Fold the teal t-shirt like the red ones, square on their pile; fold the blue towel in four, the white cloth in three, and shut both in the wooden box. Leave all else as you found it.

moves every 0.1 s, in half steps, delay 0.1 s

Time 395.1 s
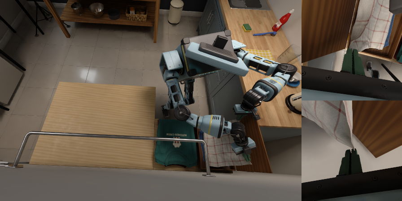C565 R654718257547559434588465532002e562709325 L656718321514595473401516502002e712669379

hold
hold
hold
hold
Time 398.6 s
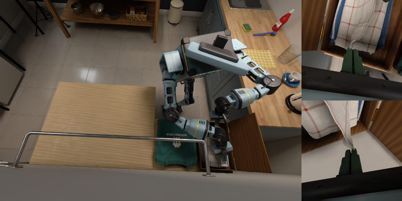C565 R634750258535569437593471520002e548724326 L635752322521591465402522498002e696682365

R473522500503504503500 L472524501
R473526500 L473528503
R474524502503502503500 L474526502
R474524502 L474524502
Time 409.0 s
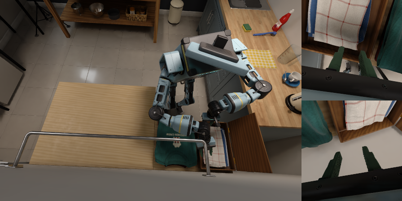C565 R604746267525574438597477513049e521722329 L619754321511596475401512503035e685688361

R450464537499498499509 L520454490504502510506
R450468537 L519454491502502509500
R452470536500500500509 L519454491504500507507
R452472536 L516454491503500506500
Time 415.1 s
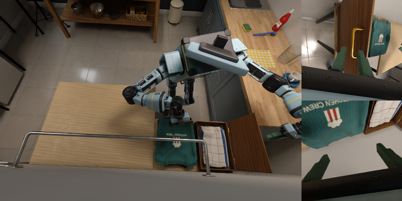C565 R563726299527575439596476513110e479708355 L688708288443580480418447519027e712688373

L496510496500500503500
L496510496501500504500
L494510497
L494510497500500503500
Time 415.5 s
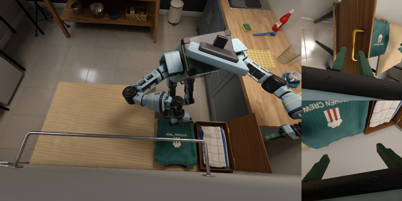C565 R563726299527575439596476513110e479708355 L687710287442579480419445519027e711689372

L494508497
L494508497
L494510497500500503500
L494510497e501500501
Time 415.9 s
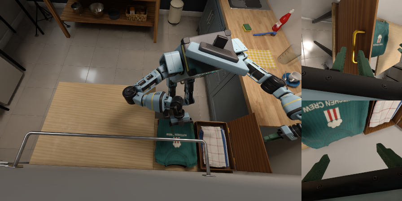C565 R563726299527575439596476513110e479708355 L686712286440578480420443519027e711691372

L493510498
L493508498
L493510498501500501500
L492508497
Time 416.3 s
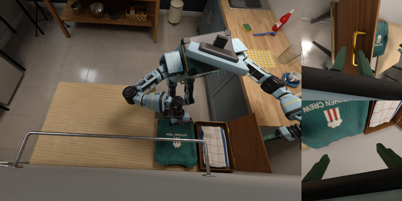C565 R563726299527575439596476513110e479708355 L684714286439577480421442519027e711691372

L492508497500500503500
L493508498
L493508498
L494506500
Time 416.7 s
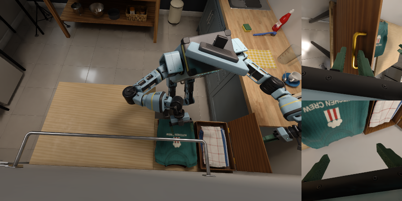C565 R563726299527575439596476513110e479708355 L683716285438576480421441519027e711693371

hold
L500500500
hold
hold
L499500499500502500494
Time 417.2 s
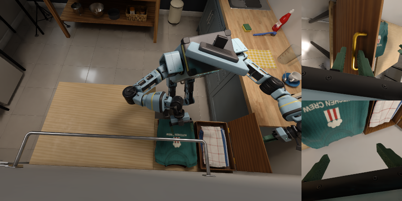C565 R563726299527575439596476513110e479708355 L682717285438576480421441519027e711693371

L497500500
L497498500500502503494
L499498501
L500500500500500500494
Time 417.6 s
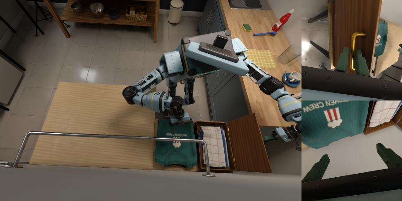C565 R563726299527575439596476513110e479708355 L681716285437575481422440520015e710693371

hold
L501502499500500500496
L503502500500500500500
hold
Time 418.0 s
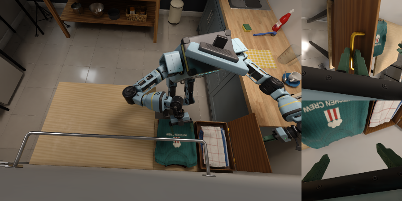C565 R563726299527575439596476513110e479708355 L681716285437575481422440520012e710693371

hold
L494500500499500496500
L486498499497500494500
L479496500496500493500
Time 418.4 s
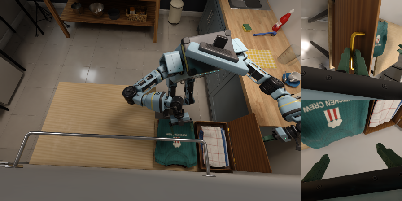C565 R563726299527575439596476513110e479708355 L680716285439576481421442519011e710693371

L473494500496500493500
L467494500496500493500
L467494500497500494500
L465496500499500493500
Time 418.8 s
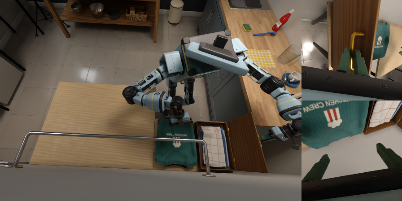C565 R563726299527575439596476513110e479708355 L675715286443579478418446519011e712693372

L462498500498498491500
L459498499498498491500
L462500500498500491500
L459502499498500491500e492488497
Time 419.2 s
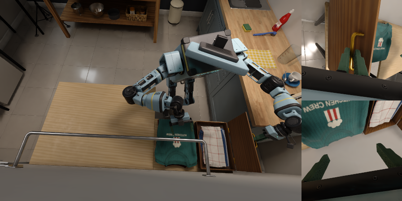C565 R563726299527575439596476513110e479708355 L668714286448582476415451518011e711692372

L459504499498498491500
L459506499498498491500
L460508498498498491500
L460510498499498490500
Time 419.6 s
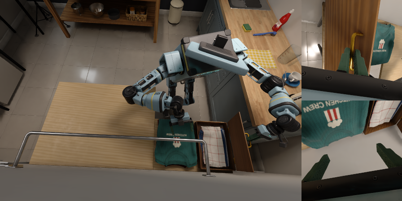C565 R563726299527575439596476513110e479708355 L658714286455585474411458516011e709689371

L462512500499498490500
L463514498498500491497
L466514498498500491497
L469516498498498491500
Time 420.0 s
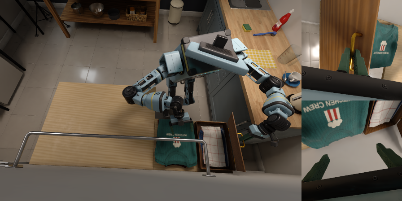C565 R563726299527575439596476513110e479708355 L650716287460588472408463515011e706688369

L472516499498498491497
L475516499499498493497
L477516499499498493497e486492494
L482514498500500494497
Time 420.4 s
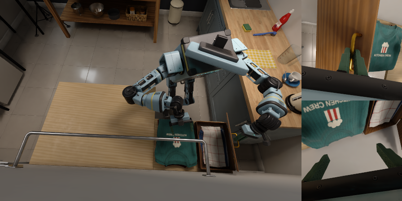C565 R563726299527575439596476513110e479708355 L642719287467589470406469514010e702688367

L487514498499500496497
L494510497500500497497
L501506499500500497497
L506504497499502499497
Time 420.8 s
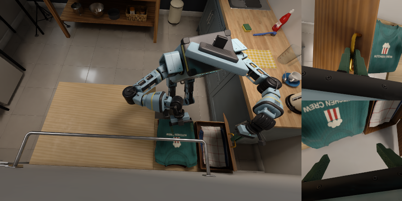C565 R563726299527575439596476513110e479708355 L639720287469590470405472513010e700687366

L506504497500502500497
hold
hold
L500508497500500497500
L493512495499500496500
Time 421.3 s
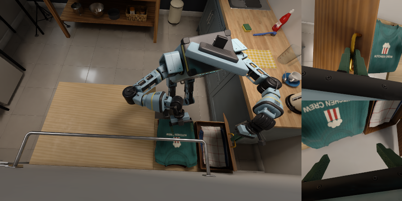C565 R563726299527575439596476513110e479708355 L639720287469590470405472513010e700687366

L487516495499500496500
L486518496497498494500
L485520495499498493500
L483522496500498492497
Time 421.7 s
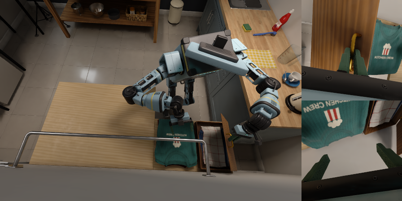C565 R563726299527575439596476513110e479708355 L636722287472591468404475512010e697687365

L482524498499498493500
L480526496498498491500
L480526496499498490497
L479528498499498490500
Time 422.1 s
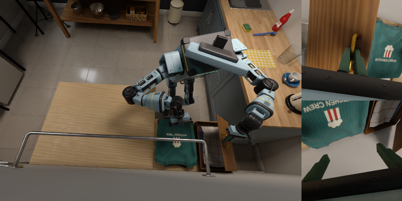C565 R563726299527575439596476513110e479708355 L631726287478592467403480510009e693687363

L480530499498498491500
L480532499498498491500
L482532498499498490497e476502495
L482532498499498490500e472500493
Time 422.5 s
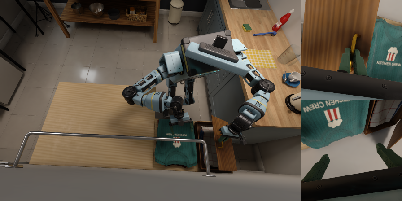C565 R563726299527575439596476513110e479708355 L625732287484592465401486508009e688688361

L483532499499498490500e472504493
L483532499499498493500e474508492
L485534498499498493500
L486534499500498492500
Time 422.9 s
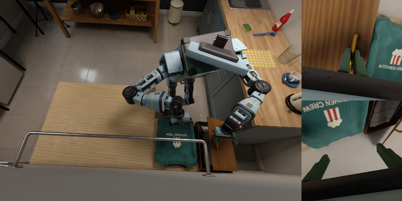C565 R563726299527575439596476513110e479708355 L620739287491593464400493506008e682689360

L487530498499498490500
L489530499498498491497
L490530498499498493500
L492528500500498494500
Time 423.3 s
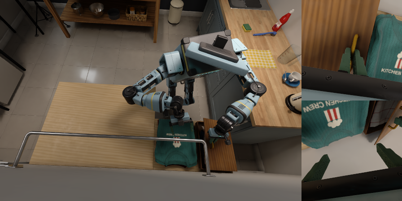C565 R563726299527575439596476513110e479708355 L617745287498593463400499504008e676691359

L494526500499498496500
L494524500497496494500
L496522498
R500500500 L497516500499498496500
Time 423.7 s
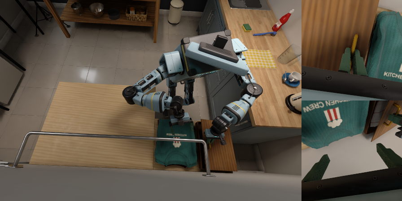C565 R563726299527575439596476513110e479708355 L614751287502592462400504503008e672694358

L500508500
hold
hold
hold
Le501512499
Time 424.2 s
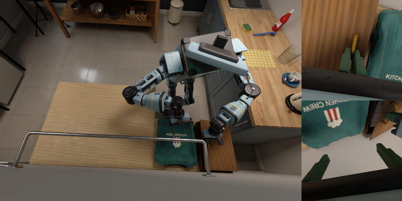C565 R563726299527575439596476513110e479708355 L614754287504592462400506503008e671695358

Le504530499
L503502500e504540499
L503502500500496500500e500542500
Le500544503
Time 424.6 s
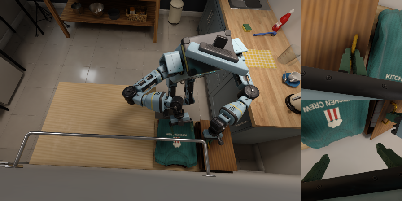C565 R563726299527575439596476513110e479708355 L614754287504592462400506503008e671700358

L501500501500498500500e497542503
L499502501501496499500e489528502
L494504503500494497500e484512501
L494504503499494496504
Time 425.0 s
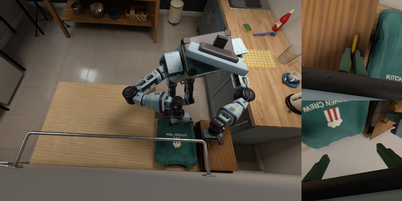C565 R563726299527575439596476513110e479708355 L614754287505593462400506502008e670708358

L494508503
L494508503500496497500
L493510501500496497500
L491510502500496497500
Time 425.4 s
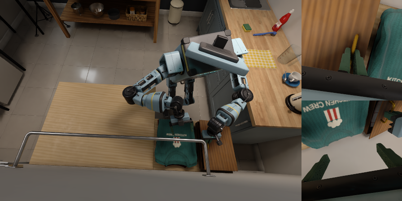C565 R563726298527575439596476513110e479708355 L613755287508592462400508500008e668709358

L494508503500496497500
L494508503
L494508503500498497500
L494508503499498496500
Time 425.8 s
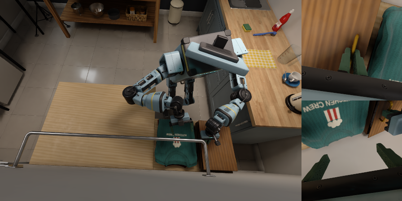C565 R563726299527575439596476513110e479708355 L613758287511592463401511498009e666710358

L494508503
L496508501499496499500
L496506501500496497504
L496506501
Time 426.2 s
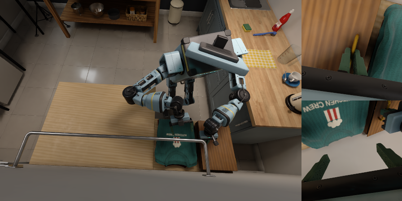C565 R563726299527575439596476513110e479708355 L612760287513592462401514498009e664711358

L496506501500498497500
L496506501
L496504501499496499500
L497504503
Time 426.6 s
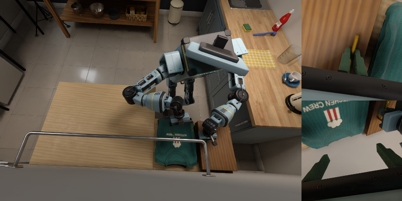C565 R563726299527575439596476513110e479708355 L612762287516591463401516497009e662711358

L497504503499498499500
L499506501500498497500
L499508501
L500500500500500500500
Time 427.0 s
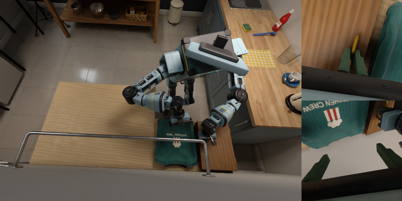C565 R563726299527575439596476513110e479708355 L612762287518591462402517496009e661711359

L499500501
L499500501500498500500
hold
hold
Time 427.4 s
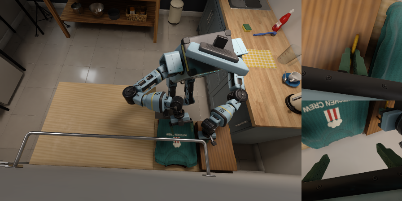C565 R563726299527575439596476513110e479708355 L612762287518591462402518496009e661711359

hold
L499500501500498500525
L499500501500496500500
hold
hold
